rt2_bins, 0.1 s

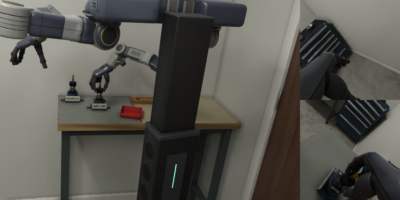R 559 37 106, 0 0 -100, 9 100 0, 28, tips 14 26 124, 24 69 125, 6 69 125, -10 40 63, -21 39 57. L 361 400 314, 11 -9 -99, -65 -76 0, 96, tips 15 12 123, 21 -106 124, 4 -106 125, -13 -107 122, -28 -104 102. Base. Camera -956 568 704, 81 -45 -37, -44 -89 11

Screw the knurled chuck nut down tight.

0 128 128 128 128 128 89 220 129 130 127 128 126 128 128 127 127 128 128 128 128 128 128 128 128 128 128 128 128 0 128 128 128 128 128 128 128 128 128 128 128 128 128 128 128 128 128 128
